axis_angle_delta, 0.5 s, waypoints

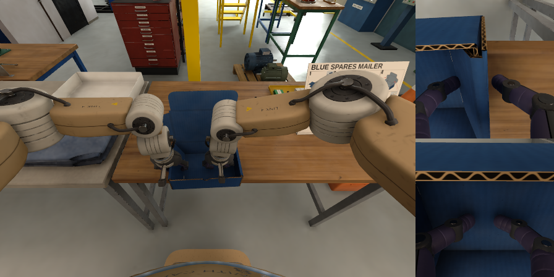R 432 -32 18, 26 2 -97, -2 100 2, 20, tips 0 -19 144, 0 18 146. L 412 130 37, 25 1 -97, -5 100 0, 35, tips 0 16 146, 0 -36 147. Base. Head 0 49. Camera 96 3 567, 66 0 -75, 0 -100 0

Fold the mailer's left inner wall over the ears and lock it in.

right position: -0.2 -0.8 -1.3; rotation: -0.90 0.43 -0.06 1.2; gripper: 4.0; thumb: 0.0 -1.9 0.5; index: 0.0 0.0 0.1
left position: 0.0 0.3 0.1; gripper: 1.7; thumb: 0.0 -1.0 0.0; index: 0.0 -0.2 0.0
base: 0.0 0.0 0.0
